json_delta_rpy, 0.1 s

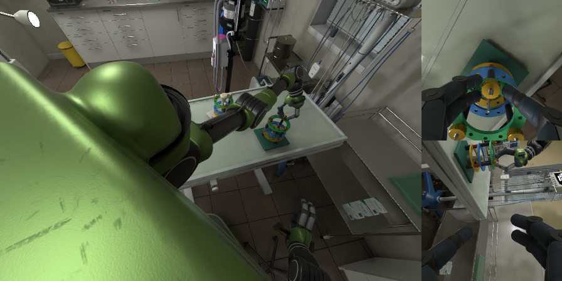R 408 -72 197, 90 40 -17, 16 7 99, 49, tips 0 -34 145, 12 33 146, -12 33 146. L 774 261 168, 0 0 -100, 13 -99 0, 25, tips 0 22 146, 12 -20 147, -12 -21 147. Base. Head 52 57. Camera 77 56 812, 34 43 -84, 79 -62 0

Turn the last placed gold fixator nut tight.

{"left": {"grip": 0.25}}
